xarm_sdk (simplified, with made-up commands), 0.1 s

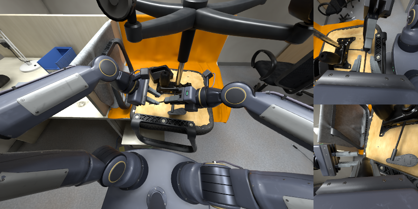R 314 -5 223, 24 76 -60, 28 -65 -71, 27. L 316 53 225, 24 -64 -73, -95 -1 -30, 26. Base. Head 9 54. Camera 43 11 571, 57 9 -81, 15 -99 0
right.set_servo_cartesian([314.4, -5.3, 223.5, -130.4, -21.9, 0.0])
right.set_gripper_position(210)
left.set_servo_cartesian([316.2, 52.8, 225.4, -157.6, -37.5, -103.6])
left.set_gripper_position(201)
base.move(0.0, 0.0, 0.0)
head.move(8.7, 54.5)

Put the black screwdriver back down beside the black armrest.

right.set_servo_cartesian([319.3, -23.5, 220.3, -125.7, -18.2, -0.1])
right.set_gripper_position(0)
left.set_servo_cartesian([318.9, 47.8, 226.0, -157.5, -37.1, -103.8])
base.move(0.2, 0.0, 0.0)
head.move(8.6, 54.5)
